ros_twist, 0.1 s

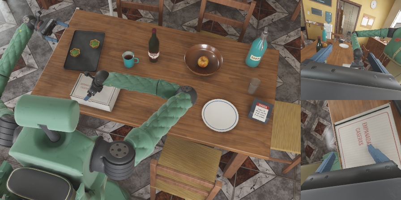R 581 161 101, -9 51 -86, 99 -2 -12, 101. L 736 329 429, -12 -99 0, -99 12 1, 110. Base. Camera -309 -484 1809, 48 13 -87, 27 -96 0

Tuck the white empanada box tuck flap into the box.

right_twist: {linear: {x: 0.002, y: -0.003, z: 0.145}, angular: {x: 0.00, y: 0.00, z: 0.00}}
right_gripper: {position: 0.101}
left_twist: {linear: {x: 0.004, y: -0.001, z: -0.003}, angular: {x: 0.00, y: 0.00, z: 0.00}}
left_gripper: {position: 0.110}
cmd_vel: {linear: {x: 0.000, y: 0.000}, angular: {z: 0.00}}
